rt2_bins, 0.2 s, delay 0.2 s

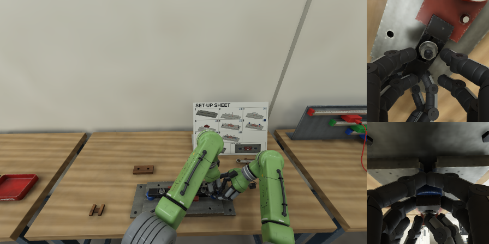R 519 -159 53, 0 65 -76, -100 0 0, 0, tips 18 -7 142, 18 4 141, -18 20 146, -18 -19 146. L 526 -113 89, 3 -6 -100, 88 47 0, 27, tips 19 21 147, 18 -21 147, -18 -20 147, -18 21 147. Base. Camera 122 -4 708, 81 -2 -58, -2 -100 0

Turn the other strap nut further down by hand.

0 128 128 128 128 128 128 236 128 119 132 128 141 134 128 141 134 128 115 135 130 134 128 128 128 217 200 128 128 128 128 128 128 128 128 128 128 128 128 128 128 128
